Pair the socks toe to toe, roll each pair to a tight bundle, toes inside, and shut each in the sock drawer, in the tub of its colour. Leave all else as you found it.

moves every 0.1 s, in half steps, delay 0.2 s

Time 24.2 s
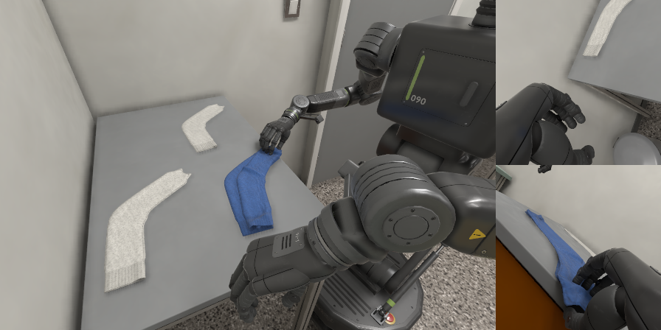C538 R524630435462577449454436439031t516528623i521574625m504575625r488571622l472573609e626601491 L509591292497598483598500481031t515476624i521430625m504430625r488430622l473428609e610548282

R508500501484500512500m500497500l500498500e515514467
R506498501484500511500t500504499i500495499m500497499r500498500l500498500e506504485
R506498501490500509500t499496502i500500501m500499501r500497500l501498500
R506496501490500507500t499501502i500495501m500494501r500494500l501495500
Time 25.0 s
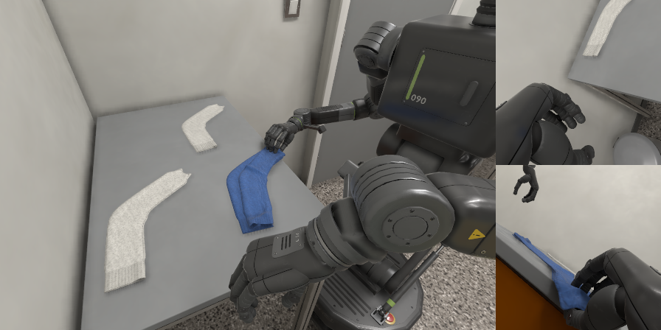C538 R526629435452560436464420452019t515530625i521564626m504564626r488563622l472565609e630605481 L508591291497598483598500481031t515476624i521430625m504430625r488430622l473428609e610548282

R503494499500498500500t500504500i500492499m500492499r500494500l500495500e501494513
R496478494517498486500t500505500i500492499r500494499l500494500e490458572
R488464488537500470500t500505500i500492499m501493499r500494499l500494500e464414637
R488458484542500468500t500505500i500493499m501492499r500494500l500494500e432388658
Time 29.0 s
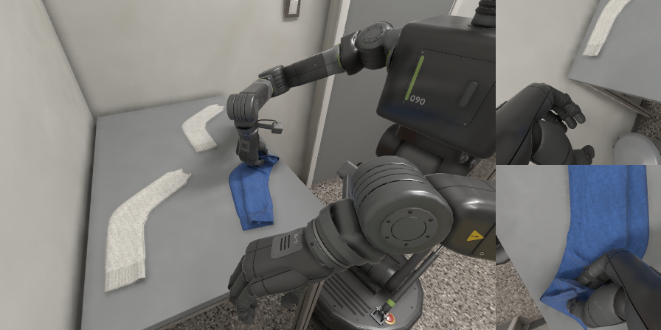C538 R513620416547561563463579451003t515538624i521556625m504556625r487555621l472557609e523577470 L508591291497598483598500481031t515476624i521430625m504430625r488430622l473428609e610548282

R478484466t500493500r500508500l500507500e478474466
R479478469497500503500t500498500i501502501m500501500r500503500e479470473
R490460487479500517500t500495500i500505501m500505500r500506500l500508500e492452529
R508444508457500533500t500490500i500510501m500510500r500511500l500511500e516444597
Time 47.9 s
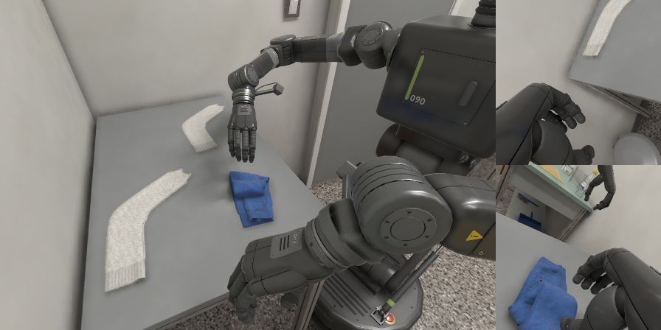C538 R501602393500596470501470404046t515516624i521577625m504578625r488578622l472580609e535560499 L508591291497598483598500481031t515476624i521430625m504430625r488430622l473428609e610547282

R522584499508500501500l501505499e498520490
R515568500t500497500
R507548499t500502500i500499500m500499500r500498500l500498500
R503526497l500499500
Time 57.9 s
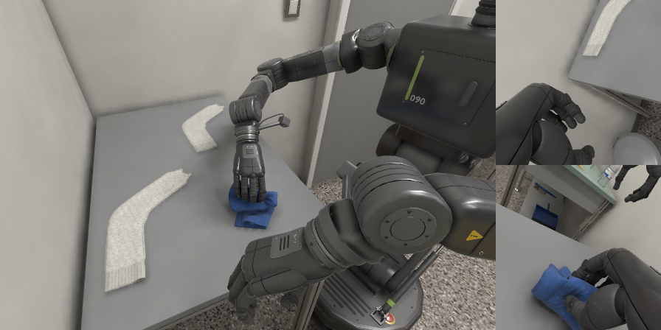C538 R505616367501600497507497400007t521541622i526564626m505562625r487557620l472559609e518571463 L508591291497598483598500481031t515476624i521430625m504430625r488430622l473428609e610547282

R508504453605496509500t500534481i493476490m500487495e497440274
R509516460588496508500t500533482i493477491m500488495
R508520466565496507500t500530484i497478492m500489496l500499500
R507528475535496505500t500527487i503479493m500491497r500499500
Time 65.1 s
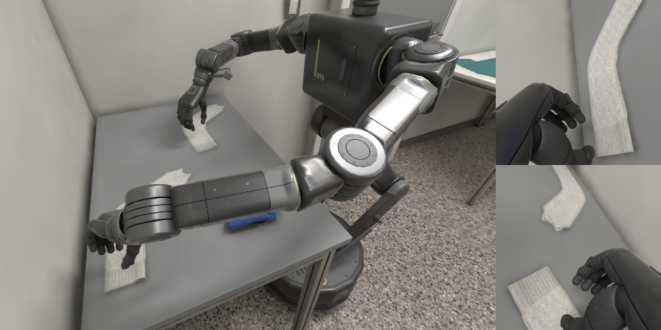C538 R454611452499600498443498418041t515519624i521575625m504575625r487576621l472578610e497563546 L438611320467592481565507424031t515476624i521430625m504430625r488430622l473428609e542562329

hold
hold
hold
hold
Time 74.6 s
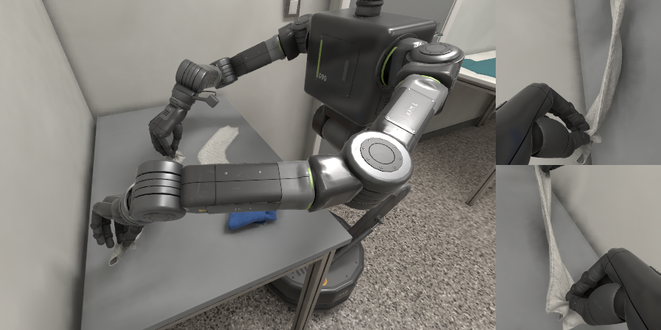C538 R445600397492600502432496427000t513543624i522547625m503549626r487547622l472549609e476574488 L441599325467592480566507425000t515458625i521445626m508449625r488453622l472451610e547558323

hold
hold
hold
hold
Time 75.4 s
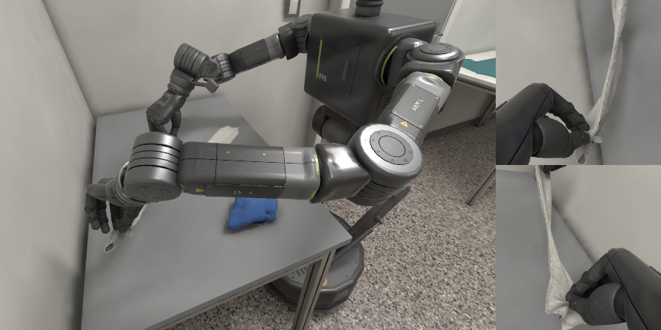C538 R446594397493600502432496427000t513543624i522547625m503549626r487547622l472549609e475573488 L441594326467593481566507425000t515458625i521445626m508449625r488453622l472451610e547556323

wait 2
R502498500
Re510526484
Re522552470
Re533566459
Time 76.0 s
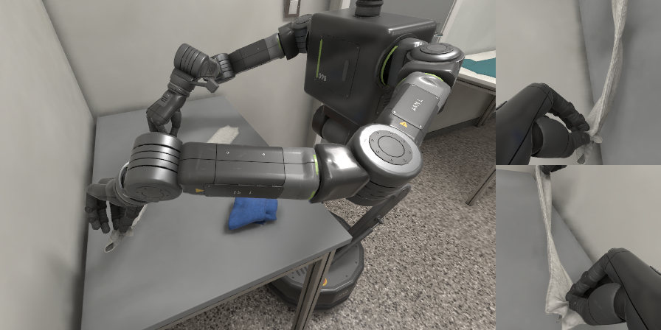C538 R446594397493600502432496427000t513543624i522547625m503549626r487547622l472549609e476574487 L441594326467593481566507425000t515458625i521445626m508449625r488453622l472451610e547556323

Re536564455
Re541560451
Re542556447
Re546550441
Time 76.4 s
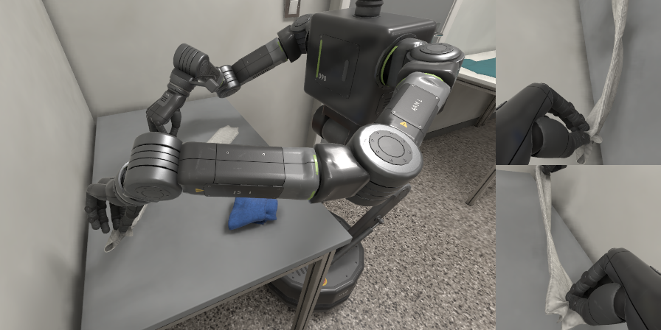C538 R446594397493600502432497427000t513543624i522547625m503549626r487547622l472549609e483587479 L441594326467593481566507425000t515458625i521445626m508449625r488453622l472451610e547556323

Re548544440
Re539530452
hold
R500498502
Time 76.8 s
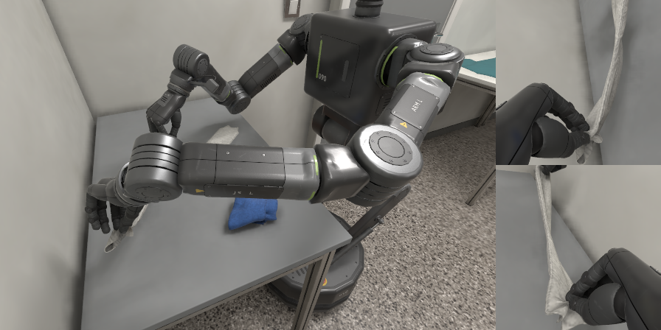C538 R446594397493600502432497427000t513543624i522547625m503549626r487547622l472549609e492596468 L441594326467593481566507425000t515458625i521445626m508449625r488453622l472451610e547556323

hold
hold
hold
hold
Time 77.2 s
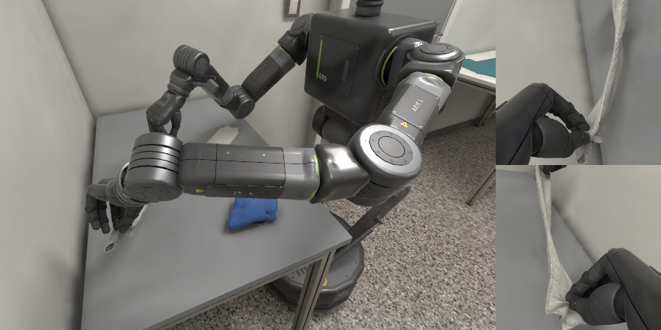C538 R446594397493600502432497427000t513543624i522547625m503549626r487547622l472549609e492596467 L441594326467593481566507425000t515458625i521445626m508449625r488453622l472451610e547556323

B497501502
B488504510
B473508522
B459511534
B451513540
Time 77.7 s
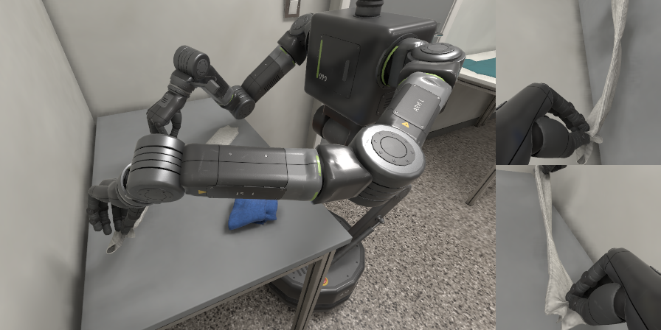C538 R449595394493600502433497426000t513543624i522547625m503549626r487547622l472549609e497596466 L445595324468593480567507426000t515458625i521445626m508449625r488453622l472451610e556556322

B450514540
Ri496476486 B458512534
Rt509543472 B471508523
B487504511
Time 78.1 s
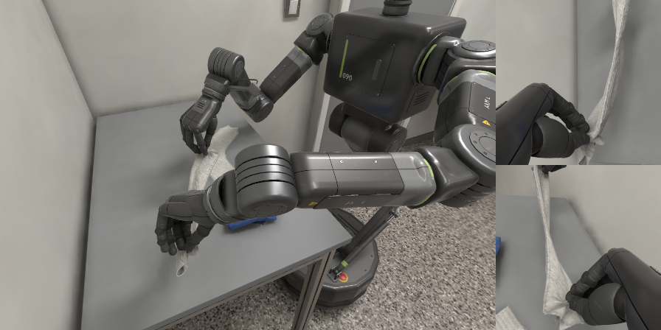C538 R479593384492600501442496418000t513543624i522547625m503549626r487547622l472549609e515596460 L483593313470592476575508434000t516458625i521445626m508449625r488453622l472451610e590556324

hold
L490502498499500497500
hold
hold
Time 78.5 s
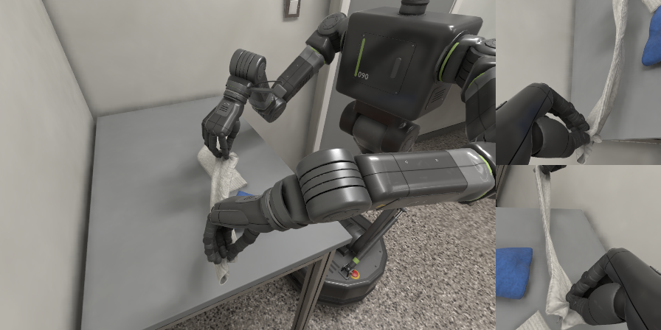C538 R484594381492600501445497417000t513543624i521547625m503549626r487547622l472549609e518596459 L491594311471593476577507437000t516458625i521445627m508449625r488453622l472451610e595556325

L511492505
hold
hold
hold
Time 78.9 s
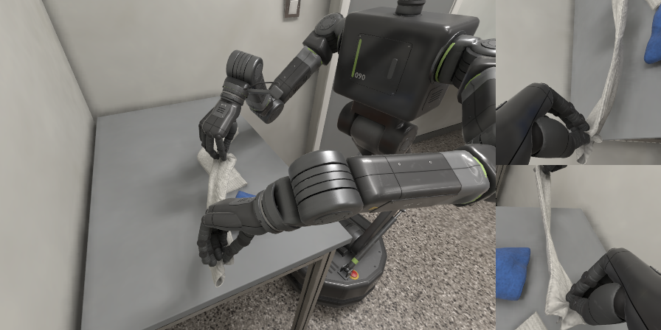C538 R484594381492600501445496417000t513543624i521547625m503549626r487547622l472549609e518596459 L491594311471592475577507436000t516458625i521445627m508449625r488453622l472451610e596556325

hold
hold
hold
hold
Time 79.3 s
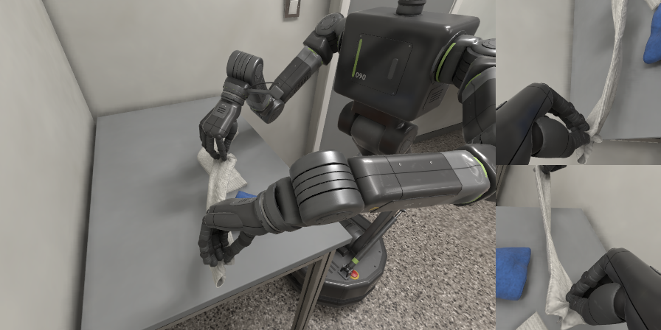C538 R484594381492600501445497417000t513543624i521547625m503549626r487547622l472549609e518596459 L490594311471593475577507436000t516458625i521445627m508449625r488453622l472451610e595556325

hold
hold
hold
R488496538e474494545 L489496539
R475496577e453488588 L477494577
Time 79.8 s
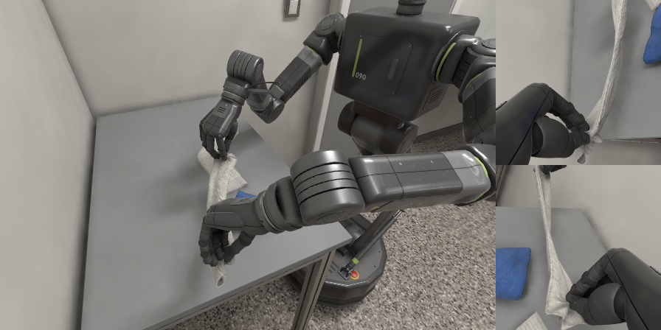C538 R484594381492600501445497417000t513543624i521547625m503549626r487547622l472549609e518596459 L491594310471593475577507436000t516458625i521445627m508449625r488453622l472451610e595556325

R464494608e456492610 L465494609
R464496617 L462492617
R464496617 L462494617
R466496614 L466494612
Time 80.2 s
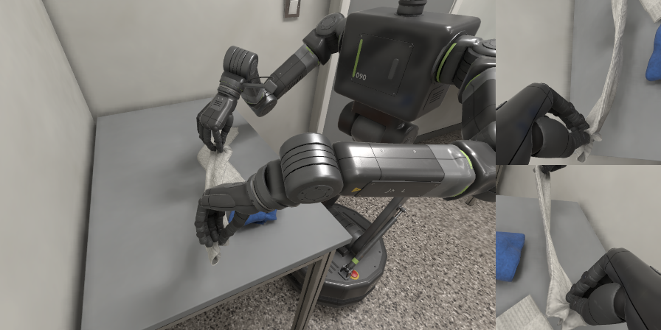C538 R479594396492600501445496417000t513543624i521547625m503549626r487547622l472549609e511595477 L486594325472593475577507436000t516458625i521445627m508449625r488453622l472451610e592556327

R463494615 L465494611
R462494617 L466494614e453490534
R463496615500498500500 L464494617e450488539
R464496613 L464494617e448486545
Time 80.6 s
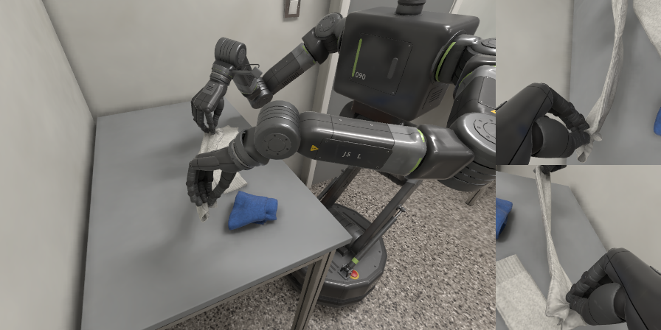C538 R471593418492600501445496417000t513543624i521547625m503549626r487547622l472549609e511596496 L478593347472593475577507437000t516458625i521445627m508449625r488453622l472451610e584555332

R465494611 L463494615
R465494611 L465494611500498500500
R465494611 L467494610
R465496609 L467494610
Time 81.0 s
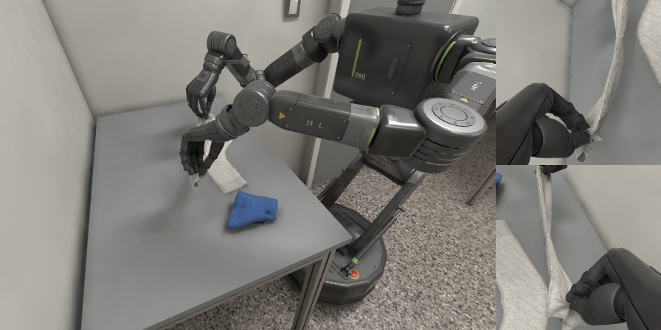C538 R464593441492600500445496416000t513543624i521547625m503549626r487547622l472549609e514594513 L470592371472593475577506437000t516458625i521445627m508449625r488453622l472451610e573553343

R469498606e523488558 L469498606
R473504597502500501500e523494547 L473504597501500503500e458488567
R485522563 L486520562e475488542
R500538526 L500536524e491502516
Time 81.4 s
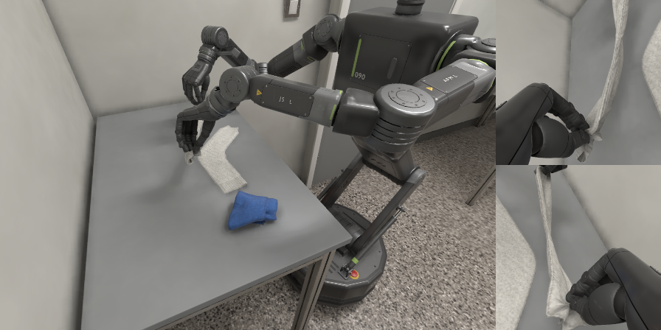C538 R456593463492600500445496416000t513543624i521547625m503549626r487547622l472549609e518592525 L463592392472593475578506437000t516458625i521445627m508449625r488453622l472451610e564551356

R510544502 L511544500e500516500
R517542496 L519546497e505528493
R536542498 L536544498e516534479
R559548500 L558548501e528536462
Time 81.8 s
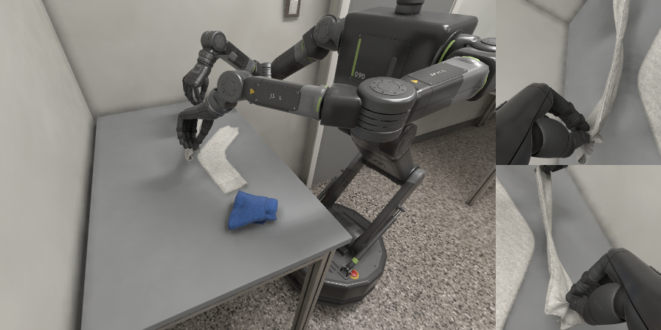C538 R456600469492600501446496416000t513543624i521547625m503549626r487547622l472549609e523595527 L463600398472593475578507437000t516458625i521445627m508449625r488453622l472451610e564553357

R581556500 L580554498e540538448
R591558496 L593558497
R591556496 L591556496
R582550497 L581552498
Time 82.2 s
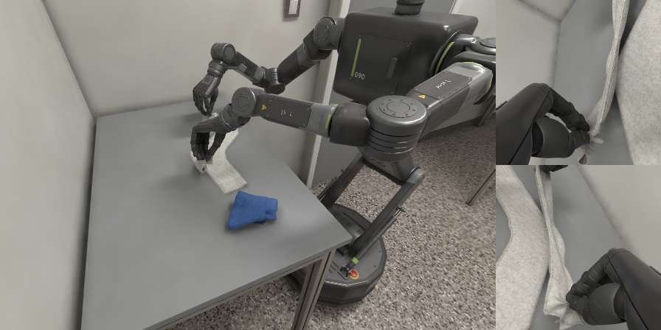C538 R467611469492600501446496416000t513543624i521547625m503549626r487547622l472549609e537603531 L474610398471592475578507437000t516458625i521445627m508449625r488453622l472451610e572561347

R559542500 L560544498
R538534499 L538536499
R516526498 L515526500
R503522499t509542474 L503520499t506455471i497527486
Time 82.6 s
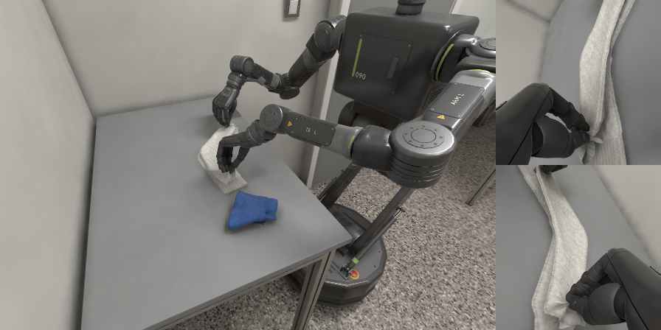C538 R482620468492600501445496416000t513543624i521547625m503549626r487547622l472549609e550608534 L489620397471592475578508437000t516458625i521445627m508449625r488453622l472451610e579568341

R499514502t506529485i498487493m502494495r500506501l498506501 L499514497t504467481i498517492m497507495r499495500l499495500
R503508503t504502497i500509501m500511499r499514501l498517502 L504510495t501494495i499501497m496493500r499485501l499489501
R507502505t502480501i500519501m500521500r499523500l500523501 L507504494t500514499i500487500m498487500r500482500l500484500
R506500507t503474501i500522500m501517499r500516500 L510500491t501518500i502488499m498484500r501488499l501484500
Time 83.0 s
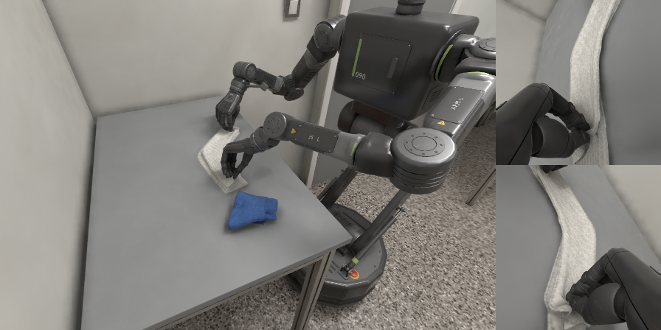C538 R482624469492600501445496416000t512544623i521549625m503550626r487550622l471552609e552608534 L489624397471592475578507437000t515458624i520444626m506448625r487450622l472448609e579570342

R506500507t503473501i499523498m502516499r501509499 L510498491t500519501i501488500m499488500r501492499l501490499
R508500508t502481499i499518498m501507499r501506499l501505499 L510498491t500508501i500496500m499495500l501495499
R508500508t501487500i499512499m500504501 L508498492r500497500
R508498508i500500501m500500501 L507498494t500499500i500501500m500501500l500499500
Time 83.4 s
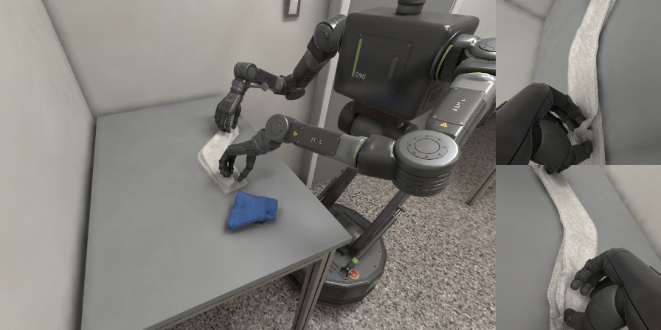C538 R483625470492600501446496416037t516521624i521573624m504572625r487569622l472573610e554608535 L491624396471592475578507437028t515475624i521432625m504431625r488434621l472431609e581570340

R506494507t500513499i500494501m500498500r500499500l500499500 L507494494
R506486507t501524497i500489500m500496499 L509482495t500502500i500498500m500497500r500496500l500496500
R504466506501496498500t500517498i500494500m500499499r500501500l500501500e483492504 L507448494t500508500i500492500m500492500r500491500l500491500
R507448505502494495500t499497501i501502500m500505500r500505500l500505500 L503414497t500514500i500487500m500487500r500486500l500486500
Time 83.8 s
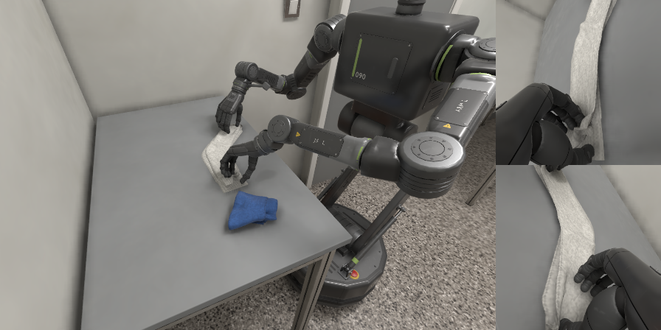C538 R484624472492600501446496416039t516520623i520576625m504572625r487572621l472575609e555607536 L492624395471592475578507437028t515475624i521432625m504432625r488432621l472430609e582570339

R508440508506488487500t498483503i501508501m500509501r500508500l500507500 L503396493501504498500t500517500i500484500m500484500r500485500l500484500e492430483
R512446512506482481500l500506500 L506402485501512494500t500518500i500483500m500483500r500483500l501487499
R509466510505486485500t500491501 L516438459502528486500t500518500i500482500m500482500r500484500l501489497
R505486504 L526478435506546476500t500518499i500486500m500482500r500483500l500487494
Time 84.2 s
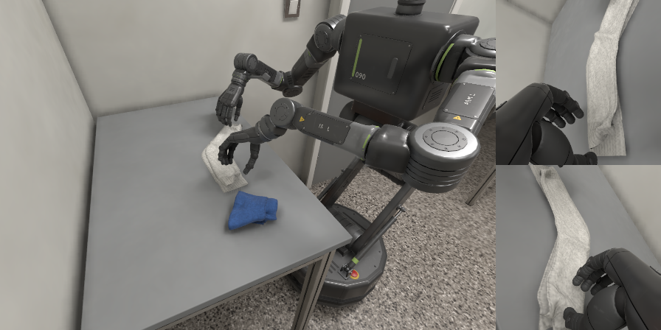C538 R486615473498600503451501413042t515520624i521577625m504577625r487578621l472580610e546602538 L493608394471593476576507436059t515490624i521416626m504416625r488416622l472412609e582558335

R503496499 L531500420509554474500t500513498i500490499m500486500r500486500l499488494
Rt500499500 L530504417511558474500t500507499i500493499
L531508420509560474500
L530508421509560474500t500501500
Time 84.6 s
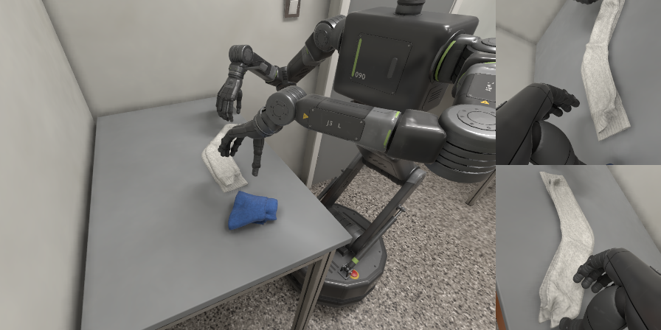C538 R487612474503600504455505411049t515515625i521579625m504579625r487580621l472582609e544601539 L498603382480597486554499416096t515510623i521398625m504395625r488395622l473399604e587554330

L529508428509560474500
L530508432507554475500
L521506457505536483500
L511502479
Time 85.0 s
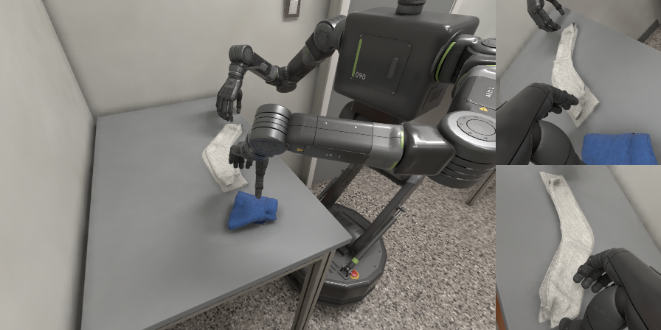C538 R487612475503600504455505411050t515514625i521579625m504579625r487580621l472582609e544601539 L504605368494600498517499401096t515512623i521396625m504394625r488393622l472398603e582556334

hold
L503498499498500499500
hold
hold
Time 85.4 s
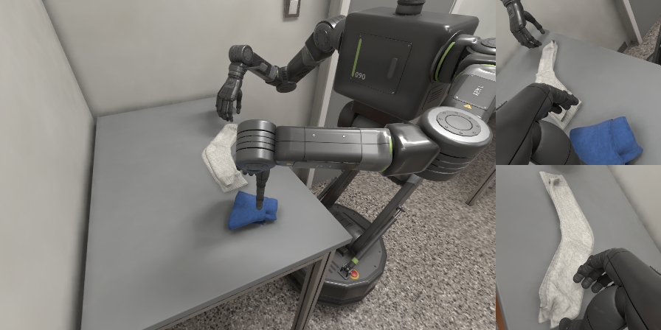C538 R487612474503600504454505411050t515514625i521579625m504579625r487580621l472582609e544601539 L506606363500600500506500400096t515512623i521396625m504394625r488393622l472398603e580556336

hold
hold
R503496497 L503500497
hold
hold
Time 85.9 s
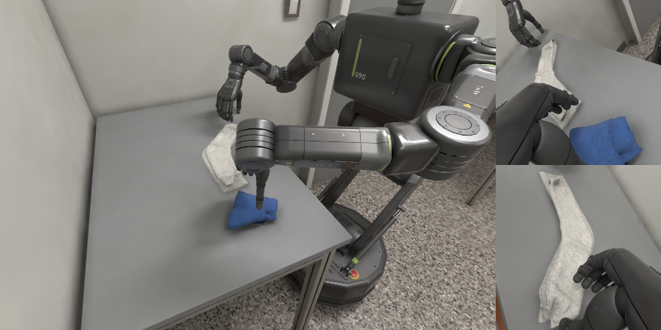C538 R487612474503600504454505411050t515514625i521579625m504579625r487580621l472582609e544601539 L506606363500600500506500400096t515512623i521396625m504394625r488393622l472398603e580556336

hold
R507528505502496501500 L506526501
R509558508 L509556504
R509568508500496500500 L511578505
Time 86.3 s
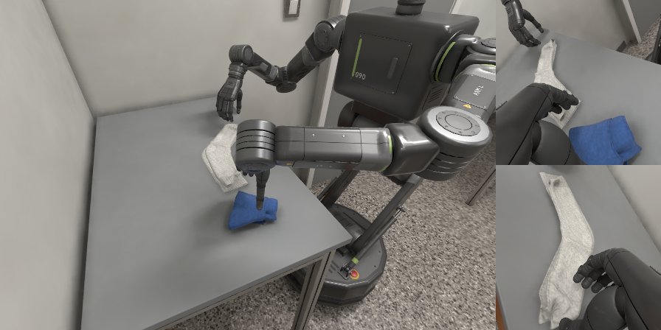C538 R487614474502600505455505411050t515514625i521579625m504579625r487580621l472582609e545601539 L506607363500600500506500400096t515512623i521396625m504394625r488393622l472398603e580557336

R508552506 L509578504
R515530506497504501500 L507566503e500528509
R525512509497510501500 L504548502t500498501i500502501m500503500r500503500l500502501e499516508
R536504512497516501500 L503524499t500495501i500503500m500505500r500505500
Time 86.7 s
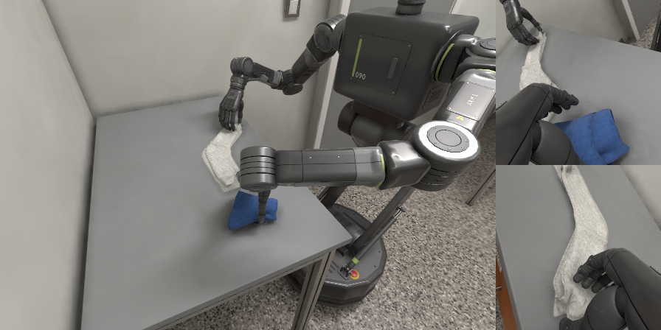C538 R488625476502600504456504410050t515514625i521579625m504580625r487580621l472582609e553604539 L508623364500600500506500400096t515512623i521396625m504394625r488393622l472398603e581565338

R544504515497518501500 Lt500496501i500504500m500505500l500503502
R548504515497520503500 Lt500494501i500504500m500505500r500504500
R548506515494520504500t500502500i500497500m500497500r500498500l501498500 Lt500490502i500504501m500503500r500506500l499502501
R539512511479514513500t500509499i500496500m500498500r500495500l501494500e609520480 Lt501470502i500514502m500508501r500506500
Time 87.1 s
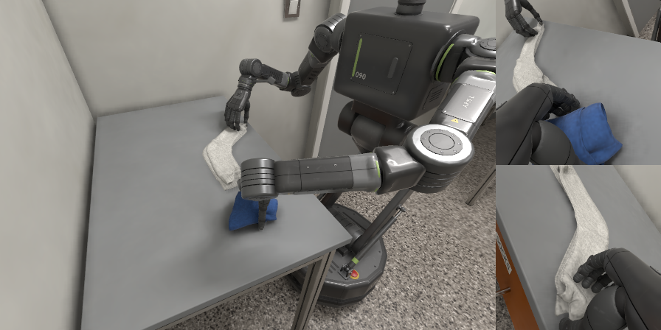C538 R496625478500600501446500416050t515514625i521580625m504580625r487580621l472582609e565607540 L508626364500600500506500400092t515507624i521401625m504399625r488399622l473402605e581566339

R528516510464506523500t500502500i500498500r500498500l500499500e633518466 Lt502453496i499524501m500512500r500505500l500503501
R522520510456500531500t500506499i500496500m500498500r500495500l500496500e636510459 Lt503453492i499524500m500513500r500503500
R519520511455500533500t501510498i500493499m500496499r500496500l500496500e622498460 L502500501t503463487i500523496m500516498r500505500l500504502
R516518507459500530500r500496500e597484477 Lt502475486i500527492m500526496r500510500l500508502
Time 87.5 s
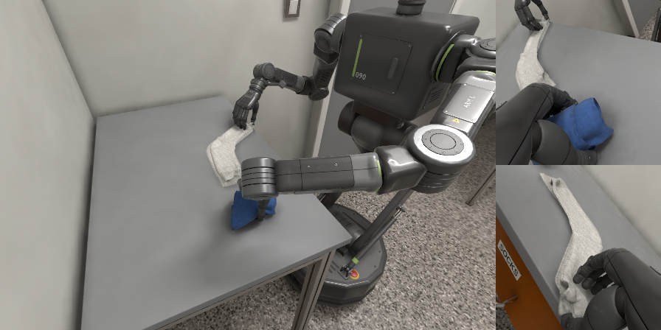C538 R501627480486597480443475422044t515519624i521577625m504578625r487576621l472579610e588610535 L508625364500600500506500400032t517464623i520423627m504411625r488405622l472405607e581566338

R515514506461502529500t500509499i500493499m500495500r500497500l500497500e572474494 Lt501488492i500520493m500521497r500511500l500508502
R514514504464502528500t500508499i500494499m500496500r500497500l500497500e554474502 Lt499502500i500509497m500508499r500507500l500505501
R511512505465502524500t500502500i500496500r500497500l500497500e541486492 Lt498513505i500501500m500500501r500510500l500508501
R510508502472500520500t500499500m500497500r500497500l500497500e525498483 Lt497528507i500489502m500491502r500505500l500505500
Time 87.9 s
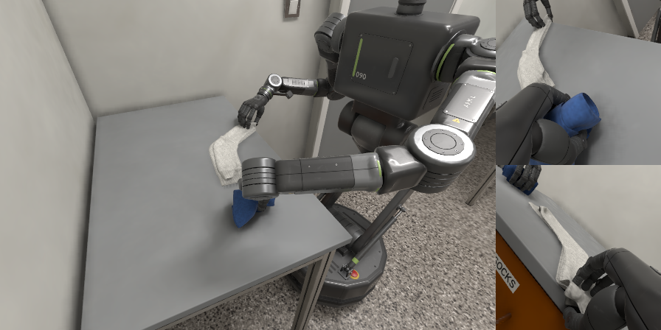C538 R504629480467583455451444433029t516529623i521572625m504574625r487571621l473573610e604606532 L508626364500600500506500400006t518454618i521434624m504431623r488416622l472413609e581566338

R508506501478500516500t500499500r500497500l500497500e518504479 Lt498522505i500493502m500497502r500510500l500511500
R509502500483500514500t500501500i500496499m500497500r500497500e514504482 Lt499522502i500490501m500494501r500501500l500502500
R509500500484500512500t500503500i500496500e510502487 Lt500505500i500499500m500501500r500503500l500503500
R507498499485500509500t499499502m500497501r500496500l500496500e507500494 Lt500505500i500495500m500496500r500496500l500497500
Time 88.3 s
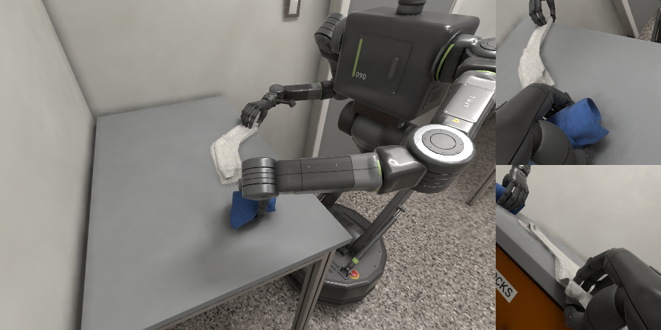C538 R505630480457570442459428444027t516529623i521571625m504572625r487568621l472570610e609606528 L508626364500600500506500400039t515480624i521426626m504426625r488425622l472423609e581566338

R507498499488500508500t499499502i500495501m500494501r500495500l500495500 L501498498t500498500i500500499m500499500r500500499l501500500
R507496499490500507500t499500501i500491500m500490500r500495500l500494500e506502492
R505494498492500508500t500504500i500494500m500493500r500495500l500494500 Lt500496500i500504500m500503500r500503500l500502500
R505496498494500504500t500504500i500494500m500494500r500495500l500495500 Lt501491499i500504500r500505501l500506500
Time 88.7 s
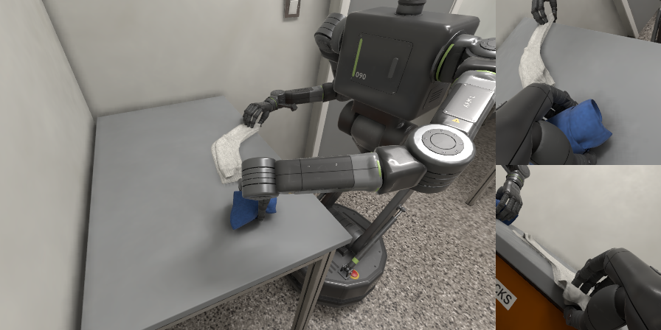C538 R506629480453562437463421451021t515529624i521566626m504566626r487563622l472565610e610606526 L508625364500600500506500400044t515483624i521424625m504424625r488424621l473421609e581566338

R504496500495500502500t500504500i500494500m500494500r500495500l500494500e501498503 Lt502473493i500513498m500507498r500505500
R504494500497500503500t500504500m500494499r500495500l500494500 Lt504459484i499522494m501512496r500505500l500506500
R503492499500498500500t500504500i500493499m500493499r500494500l500494500 L500498500t504461481i499523493m501514496r500505500l500505500
R497478492519498486500t500505500i500492499m500493499r500494500l500494500e491460566 Lt503474486i500518494m500512497r500507500l500506500
